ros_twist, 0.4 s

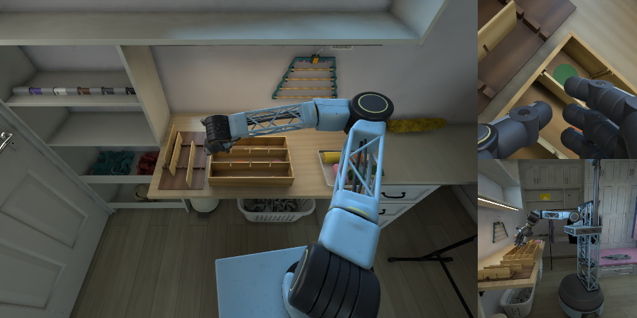R 683 188 151, 52 1 -85, 44 -86 25, 10, tips 0 -17 176, 30 15 178, 0 16 178, -30 15 178. Base. Camera 15 192 886, 62 -9 -78, -14 -99 0

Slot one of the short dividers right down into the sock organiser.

twist: {linear: {x: -0.016, y: 0.131, z: -0.021}, angular: {x: 0.11, y: 0.29, z: -0.63}}
gripper: {position: 0.010}
thumb: {thumb_x: 0.000, thumb_y: 0.000, thumb_z: 0.000}
index: {index_x: 0.000, index_y: 0.000, index_z: 0.000}
middle: {middle_x: 0.000, middle_y: 0.000, middle_z: 0.000}
ring: {ring_x: 0.000, ring_y: 0.000, ring_z: 0.000}
cmd_vel: {linear: {x: 0.000, y: 0.000}, angular: {z: 0.000}}
